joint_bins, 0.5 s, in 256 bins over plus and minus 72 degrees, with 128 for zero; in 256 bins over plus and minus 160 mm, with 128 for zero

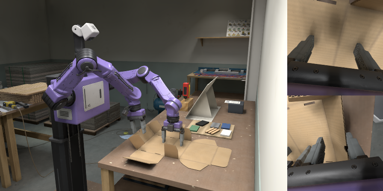R joints 136 3 48 111 107 54 158, 420 2 73, 17 -1 -99, -98 3 -17, 51. L joints 108 3 43 62 111 74 108, 598 61 15, 0 0 -100, 100 -3 0, 94. Torso joints 732. Base. Camera 972 -1110 574, -41 88 -23, 91 42 -1

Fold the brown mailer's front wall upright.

114 130 129 108 139 146 99 127 128 128 128 129 128 128 128 255 128 128 128 128
